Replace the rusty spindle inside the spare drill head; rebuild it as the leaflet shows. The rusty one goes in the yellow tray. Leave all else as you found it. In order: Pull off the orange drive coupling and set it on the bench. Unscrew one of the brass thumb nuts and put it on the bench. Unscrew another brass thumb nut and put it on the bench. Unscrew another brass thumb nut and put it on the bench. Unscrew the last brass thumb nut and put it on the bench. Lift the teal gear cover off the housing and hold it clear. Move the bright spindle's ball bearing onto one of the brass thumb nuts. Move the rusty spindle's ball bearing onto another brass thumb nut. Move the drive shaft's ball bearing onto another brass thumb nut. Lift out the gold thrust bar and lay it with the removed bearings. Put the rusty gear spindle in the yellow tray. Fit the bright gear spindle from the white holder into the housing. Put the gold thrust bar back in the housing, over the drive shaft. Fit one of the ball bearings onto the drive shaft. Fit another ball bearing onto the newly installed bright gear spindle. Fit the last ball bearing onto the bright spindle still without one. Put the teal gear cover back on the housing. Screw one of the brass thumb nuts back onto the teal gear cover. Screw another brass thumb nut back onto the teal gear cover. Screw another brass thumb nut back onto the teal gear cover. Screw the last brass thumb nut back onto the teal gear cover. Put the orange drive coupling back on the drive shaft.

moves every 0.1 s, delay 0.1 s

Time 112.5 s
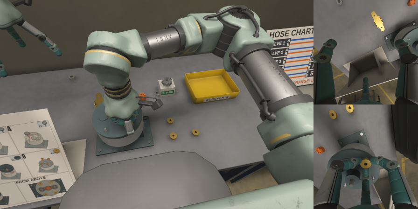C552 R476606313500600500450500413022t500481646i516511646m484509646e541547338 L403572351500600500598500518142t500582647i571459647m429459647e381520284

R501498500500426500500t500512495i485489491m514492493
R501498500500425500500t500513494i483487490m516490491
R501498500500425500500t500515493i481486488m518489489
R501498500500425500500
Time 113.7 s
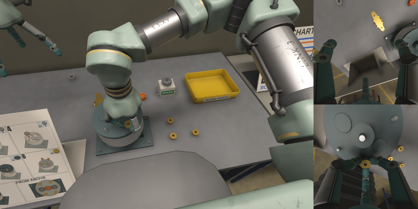C552 R476606313500600500593500537021t500481646i515510646m484509645e540530335 L403572351500600500598500518142t500582647i571459647m429459647e381520284

R501497499500424500500
R501498499500424500500
R501498499500425500500
R501498499500425500500
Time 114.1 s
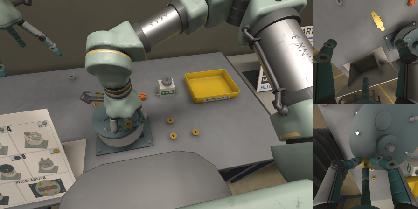C552 R476606313500600500535500594021t500481646i515510646m485509645e540526334 L403572351500600500598500518142t500582647i571459647m429459647e381520284

R501498499500425500500t500515492i483485488m517489490
R501497499500424500500
R501497499500424500500
R501498499501424500500
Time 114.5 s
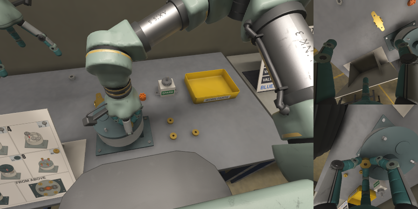C552 R476606313500600500454500589021t500481646i516510646m485509645e539523332 L403572351500600500598500518142t500582647i571459647m429459647e381520284

R501498499501428500500
R501498499500448500500
R502497499500470500500
Rt500513493i486487490m513491492
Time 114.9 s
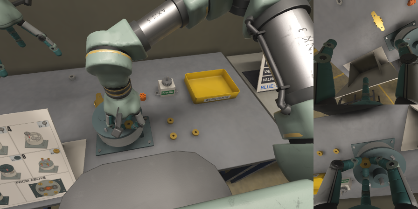C552 R476606314500600500407500537021t500481646i516509646m485509645e539521332 L403572351500600500598500518142t500582647i571459647m429459647e381520284

R502498499t500511495i489488492m510493494
Rt500512495i487488492m511492494
Rt500514494i485487490m513491493
R502498499500502500500t500507497i492493496m507495497
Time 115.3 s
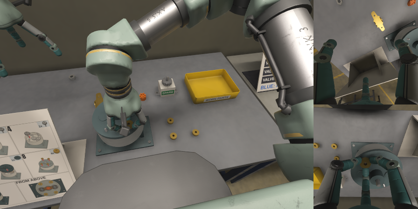C552 R476606314500600500405500531021t500481646i517509646m485509645e539521332 L403572351500600500598500518142t500582647i571459647m429459647e381520284

R502498499500504500500t500500499i499500500m501500500
R502498499500512500500t500498500i501501500m499501500
R502498499500522500500t500497500i502501500m498501500
R501498499500537500500t500497500i502501499m497501499
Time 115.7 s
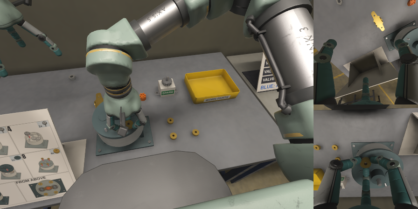C552 R476606314500600500409500541026t500478646i519510647m483511646e539521332 L403572351500600500598500518142t500582647i571459647m429459647e381520284

R501499499500553500500t500499500
R501499499500565500500
R501499499500572500500t500499500i502501500m498501500
R501499499500575501500m497501501
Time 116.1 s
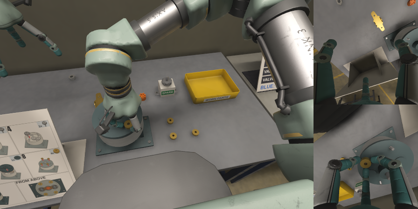C552 R476606314500600500451500587030t500477646i520511646m481511645e539523333 L403572351500600500598500518142t500582647i571459647m429459647e381520284

R501499499500575501500
R501499499500575501500t500499501i501501501
R501499499500575500500
R501499499500576500500
